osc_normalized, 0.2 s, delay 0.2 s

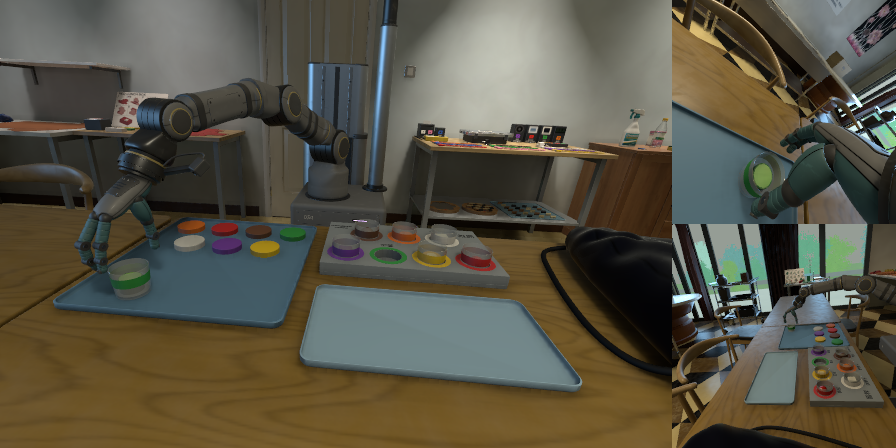R 668 -239 71, 0 0 -100, 93 -37 0, 72, tips 13 -3 105, 20 81 106, 6 81 105. Base. Camera 1076 102 299, -93 -6 -36, -9 100 4

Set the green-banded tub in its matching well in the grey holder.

[-0.002, 0.005, 0.003, 0.000, 0.000, 0.000, -0.77, 0.000, 0.000, 0.000, 0.000, 0.000, 0.000, 0.000, 0.000, 0.000, 0.000, 0.000, 0.000]
